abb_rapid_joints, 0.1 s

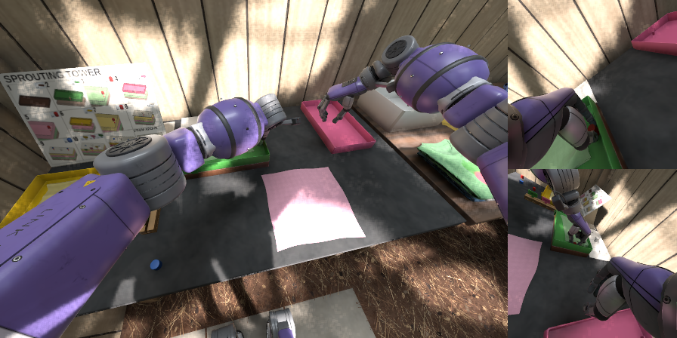R joints 102 52 -64 50 107 -75 -64, 610 -381 132, 0 0 -100, 57 82 0, 19, tips 15 30 124, 21 64 125, 4 64 125, -13 64 122. L joints 100 -10 -84 52 33 -70 69, 634 -137 56, 5 3 -100, -100 0 -5, 2, tips 10 -35 123, 17 -59 125, 6 -45 63, -10 -43 55. Torso joints 406. Base. Camera 169 -16 481, 61 -13 -78, -21 -98 0
T_ROB_R: MoveAbsJ [101.6,52.0,-63.9,49.7,106.6,-75.2,-63.9], vmax, fine, tool0;
T_ROB_R: g_MoveTo 18.6;
T_ROB_R: Set_thumb [15.2,30.3,123.9];
T_ROB_R: Set_index [20.7,63.7,125.0];
T_ROB_R: Set_middle [4.0,64.1,124.9];
T_ROB_R: Set_ring [-12.7,64.2,121.8];
T_ROB_L: MoveAbsJ [99.8,-9.6,-84.2,52.3,32.5,-69.9,69.4], vmax, fine, tool0;
T_ROB_L: g_MoveTo 1.7;
T_ROB_L: Set_thumb [10.5,-35.3,122.9];
T_ROB_L: Set_index [16.5,-59.0,125.4];
T_ROB_L: Set_middle [6.4,-45.0,62.6];
T_ROB_L: Set_ring [-10.1,-42.9,55.4];
Set_torso [406.4];
Set_base [0.0,0.0,0.0];

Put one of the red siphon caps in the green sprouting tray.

T_ROB_R: g_MoveTo 19.1;
T_ROB_R: Set_thumb [15.3,30.0,123.9];
T_ROB_R: Set_index [20.7,63.7,124.9];
T_ROB_R: Set_middle [4.0,64.0,124.9];
T_ROB_R: Set_ring [-12.7,64.7,121.8];
T_ROB_L: MoveAbsJ [99.5,-9.5,-84.3,52.1,32.3,-69.6,69.4], vmax, fine, tool0;
T_ROB_L: g_MoveTo 0.0;
T_ROB_L: Set_thumb [21.5,-71.3,103.9];
T_ROB_L: Set_index [23.7,-20.5,102.2];
T_ROB_L: Set_middle [6.4,-45.0,62.5];
T_ROB_L: Set_ring [-10.0,-42.1,55.8];
